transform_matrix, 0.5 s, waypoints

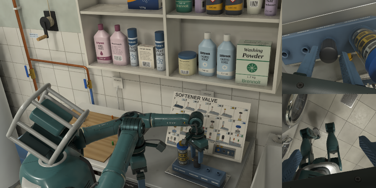R 311 -165 345, 0 0 -100, 0 -100 0, 110. L 636 172 108, 0 0 -100, -31 95 0, 42. Base. Camera 212 -1007 1092, 14 88 -45, 98 -20 -9
right matrix: 1.000 0.000 0.001 0.311 0.000 -1.000 0.001 -0.165 0.001 -0.001 -1.000 0.345; gripper: 0.110
left matrix: -0.950 -0.312 -0.001 0.636 -0.312 0.950 -0.002 0.172 0.002 -0.002 -1.000 0.108; gripper: 0.042
base: 0.000 0.000 0.000

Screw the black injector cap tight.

right matrix: 1.000 0.001 0.001 0.311 0.001 -1.000 0.001 -0.165 0.001 -0.001 -1.000 0.345
left matrix: -0.200 -0.980 0.000 0.637 -0.980 0.200 -0.002 0.172 0.002 -0.001 -1.000 0.108
